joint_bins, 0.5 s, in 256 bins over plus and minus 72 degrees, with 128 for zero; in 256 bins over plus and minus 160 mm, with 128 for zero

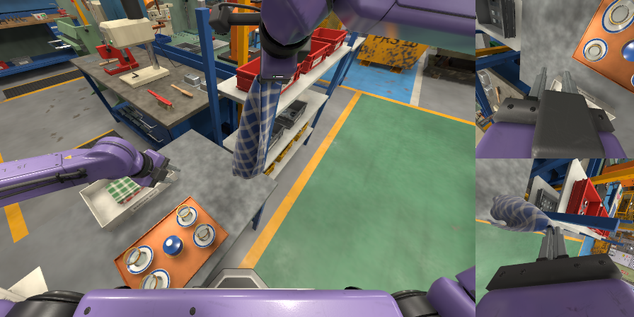R joints 156 27 69 101 80 91 -48, 490 -63 1395, 70 -1 -71, 71 -1 70, 3. L joints 168 67 15 138 -70 -56 -49, 434 224 1093, 40 -24 -88, -76 46 -47, 33. Torso joints 831. Base. Head 0 50. Camera 128 0 1542, 64 0 -77, 0 -100 0

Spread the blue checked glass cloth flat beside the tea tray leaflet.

128 128 128 128 128 128 128 14 127 128 128 128 128 128 128 90 128 85 134 101 128 128
